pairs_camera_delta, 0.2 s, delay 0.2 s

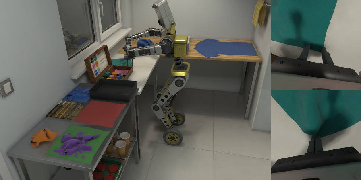R -68 -378 2671, 6 88 48, -93 -13 34, 2. L -57 -265 2477, 6 88 47, 100 -7 1, 39. Base. Camera 959, -5 -88 -48

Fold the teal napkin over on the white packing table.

L: position x=+0 y=+6 z=+3 | base forward=+0 left=+0 turn_left=+0.0
